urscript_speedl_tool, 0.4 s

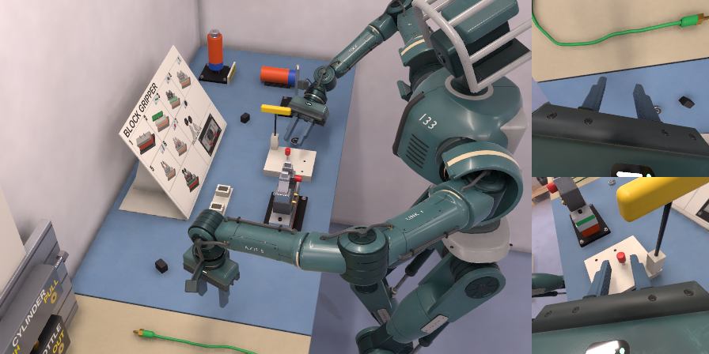R 98 1087 1356, -44 50 -74, -86 0 51, 33. L -95 1070 795, 1 100 0, -84 1 55, 46. Base. Camera 1161, 1 67 74, 100 -2 0

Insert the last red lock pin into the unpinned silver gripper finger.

speedl(in_tool([-0.003, 0.002, 0.003, 0.00, 0.01, 0.01]), a=5) # right
rq_move(180) # right
speedl(in_tool([0.000, 0.000, 0.000, 0.00, 0.00, 0.00]), a=5) # left
rq_move(149) # left
set_base([0.000, 0.000, 0.000])
